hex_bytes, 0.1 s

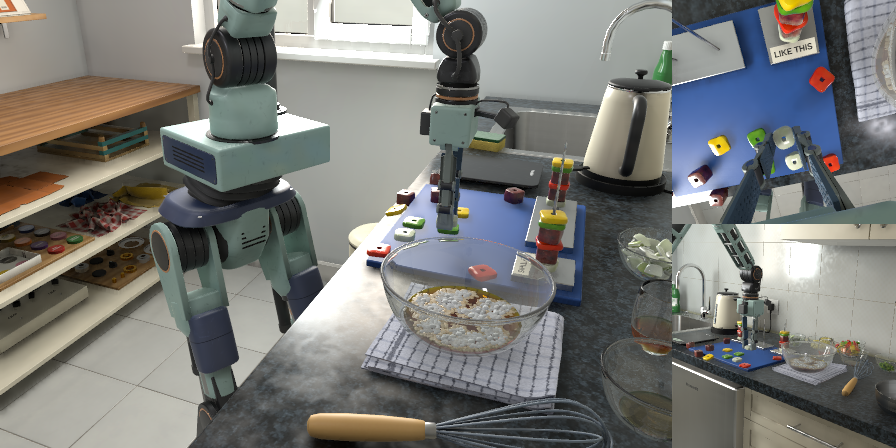R 184 371 879, 1 100 0, -34 0 -94, 32. Base. Camera 442, 0 41 91, 100 0 0

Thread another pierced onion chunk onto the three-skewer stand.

8A976D74C800800800C93800800800
